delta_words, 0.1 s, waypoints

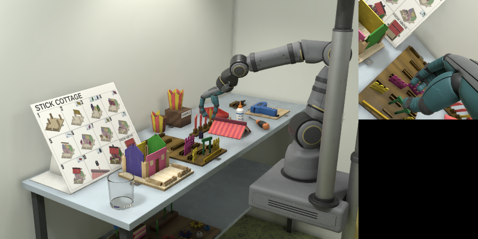R 110 473 1557, 0 100 0, -83 0 56, 22, tips 13 22 105, 18 56 105, 3 57 105. Base. Camera 653, 0 30 95, 100 0 0

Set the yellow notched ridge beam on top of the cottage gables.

R down 61 away 1 tipaway 0 open 1t500499500i500500500m500500500 B500501500
